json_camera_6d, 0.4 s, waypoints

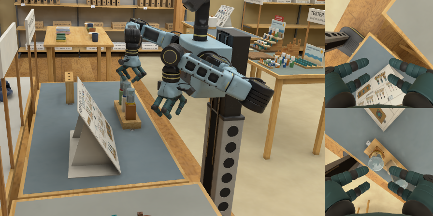R -150 -123 1753, -6 94 35, -85 -23 48, 35, tips 19 -26 110, 19 26 110, -19 26 110, -19 -26 110. L 22 33 1265, -4 94 35, -56 26 -78, 36, tips 19 26 110, 19 -26 110, -19 -26 110, -19 26 110. Base. Camera 728, 5 -93 -35
{"right": {"position": [-0.150, -0.123, 1.753], "rotation": [-0.529, 0.267, -0.805, -0.846, -0.233, 0.479], "gripper": 0.035, "thumb": [0.019, -0.026, 0.110], "index": [0.019, 0.026, 0.110], "middle": [-0.019, 0.026, 0.110], "ring": [-0.019, -0.026, 0.110]}, "left": {"position": [0.022, 0.033, 1.265], "rotation": [0.825, 0.231, -0.516, -0.564, 0.264, -0.782], "gripper": 0.036, "thumb": [0.019, 0.026, 0.110], "index": [0.019, -0.026, 0.110], "middle": [-0.019, -0.026, 0.110], "ring": [-0.019, 0.026, 0.110]}, "base": [0.000, 0.000, 0.000]}

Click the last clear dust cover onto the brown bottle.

{"right": {"position": [-0.163, -0.200, 1.852], "rotation": [-0.843, 0.151, -0.515, -0.535, -0.325, 0.780], "gripper": 0.035, "thumb": [0.019, -0.026, 0.110], "index": [0.019, 0.027, 0.110], "middle": [-0.019, 0.026, 0.110], "ring": [-0.019, -0.026, 0.110]}, "left": {"position": [0.023, 0.032, 1.265], "rotation": [0.825, 0.231, -0.516, -0.564, 0.262, -0.783], "gripper": 0.036, "thumb": [0.019, 0.026, 0.110], "index": [0.019, -0.026, 0.110], "middle": [-0.019, -0.026, 0.110], "ring": [-0.019, 0.026, 0.110]}, "base": [0.000, 0.000, 0.000]}
